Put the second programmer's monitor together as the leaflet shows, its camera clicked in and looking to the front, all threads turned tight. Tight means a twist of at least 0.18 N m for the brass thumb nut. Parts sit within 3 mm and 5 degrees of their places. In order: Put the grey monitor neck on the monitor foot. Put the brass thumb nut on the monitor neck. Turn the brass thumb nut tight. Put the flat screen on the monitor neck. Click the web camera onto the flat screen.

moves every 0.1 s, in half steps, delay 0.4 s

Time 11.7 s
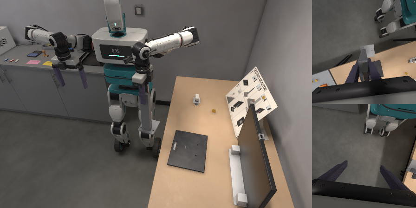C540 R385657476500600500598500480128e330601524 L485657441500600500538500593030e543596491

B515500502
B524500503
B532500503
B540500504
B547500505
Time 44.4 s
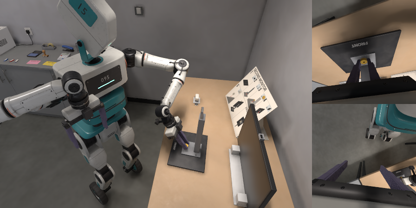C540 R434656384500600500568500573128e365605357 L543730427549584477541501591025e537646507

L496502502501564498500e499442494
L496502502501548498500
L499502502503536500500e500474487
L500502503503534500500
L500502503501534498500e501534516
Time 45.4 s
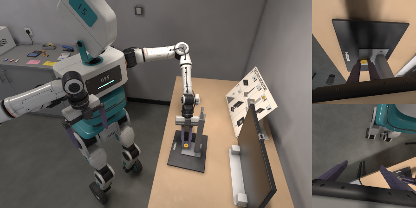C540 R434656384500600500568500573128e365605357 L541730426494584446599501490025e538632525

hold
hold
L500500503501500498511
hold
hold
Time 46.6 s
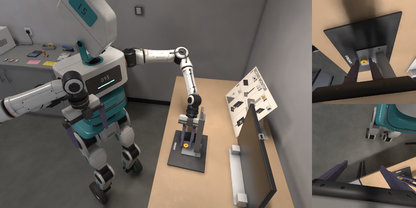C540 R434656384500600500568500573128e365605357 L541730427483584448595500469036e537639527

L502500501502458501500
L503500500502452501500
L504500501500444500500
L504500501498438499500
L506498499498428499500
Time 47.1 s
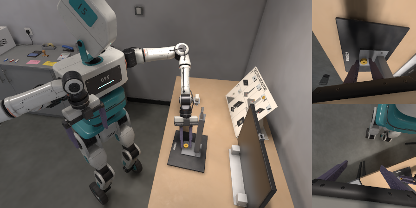C540 R434656384500600500568500573128e365605357 L541731427503584446600499505036e538632526

L506498499498414499500
L505500504500404500500e496536406
L504500505500400500500
L504500505498400499500e479530389
L501502506500400500500
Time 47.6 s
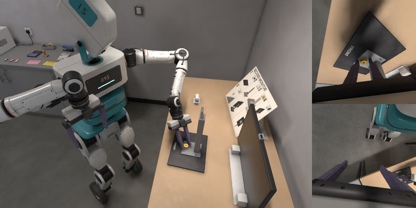C540 R434656384500600500568500573128e365605357 L542731427531584456583499556036e538641522

L501498506500400500500
L497500508500400500500e461526412
L497500508501402498500e458520417
L498498503501402498500e453522426
L498500503500404500500
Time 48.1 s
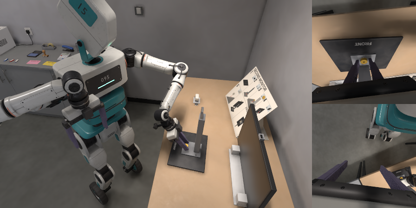C540 R434656384500600500568500573128e365605357 L543731428554584497505500600036e534650495

L498500503498408499500
L498502503500418497500
L499500502501440498500
L500500503500464500463
L502500501498484499500
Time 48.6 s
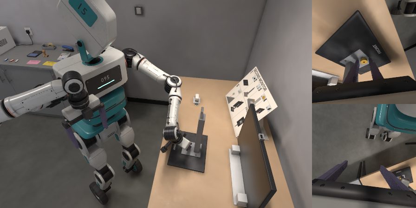C540 R434656384500600500568500573128e365605357 L542730429533584543422499562036e522657473

L503500500
hold
hold
hold
L500500500500506500500
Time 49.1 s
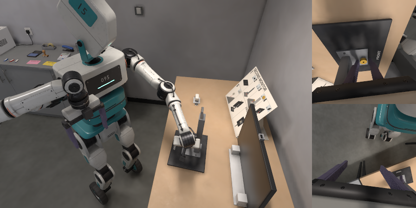C540 R434656384500600500568500573128e365605357 L541731430509584554402499517036e513658463

L502500501500520500500
L503500500500542500500e530496530
L504500498500566500500
L504500498500582500500
L505500496500592500500
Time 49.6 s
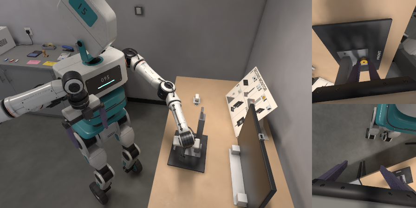C540 R434656384500600500568500573128e365605357 L541731429512584553402500522025e514658464

L505500496500596500500e547480566
L505500496502596501500
L504500495502596501500e542472577
L504500495502596501500
L501500496502598501500e532468593
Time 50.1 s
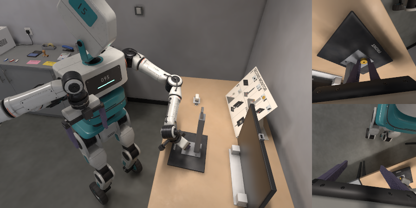C540 R434656384500600500568500573128e365605357 L542731429545584532441500581025e524657477

L501500496502598501500
L500500497502596501500e518464605
L500502497503596500500
L497502498503594500500e503460585
L497502498503582500500e500456553
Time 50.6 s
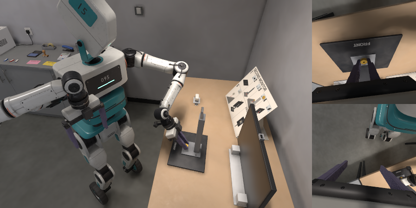C540 R434656384500600500568500573128e365605357 L543731427552584483531500595025e535649500

L497502500503568500500e500454523
L496502502503560500500
L496502502501550498500
L499502502501542498500
L499502502501536498500e500488490
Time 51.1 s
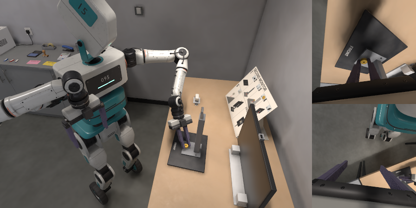C540 R434656384500600500568500573128e365605357 L542731427521584450592500539025e538639525

L500502500501536498500e500520510
L499502502501536498500
Re500500500 L499502502501536498500e499544512
L499502502500536500500
L499500502500526500500
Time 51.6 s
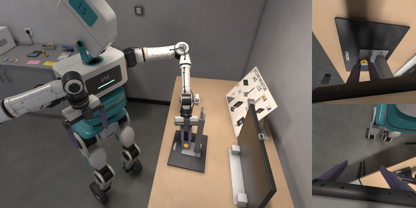C540 R434656384500600500568500573128e365605357 L541731426498584445600500496025e538630524

hold
L500500500500502500500
hold
hold
L502500501500500500511
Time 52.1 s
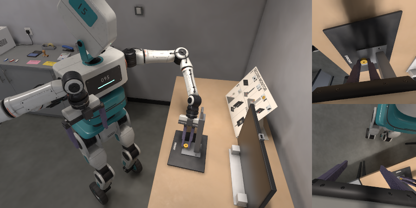C540 R434656384500600500568500573128e365605357 L541731426482584448594500467025e537640527

hold
hold
hold
hold
L501500498500488500500
L504500498501472498500
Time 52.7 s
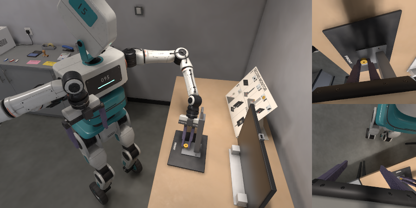C540 R434656384500600500568500573128e365605357 L541731426482583448594500466025e537640527

L503500500501462498500
L503500500500458500500
L503502500502456501500
L500500500502456501500
L500500500500456500500
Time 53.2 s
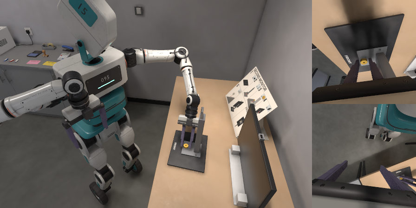C540 R434656384500600500568500573128e365605357 L541731427487584447597500476036e537638527

L504500501500448500500
L507500500500440500500
L506498499498434499500
L504500501498422499500
L506500502500408500500e499538422
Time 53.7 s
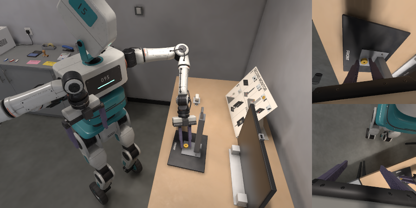C540 R434656384500600500568500573128e365605357 L541731427509584447599500516036e538634526

L505500504500402500500
L503500502498400499500e485534391
L501500506500400500500
L501498506500400500500e469528396
L500500507501400498500
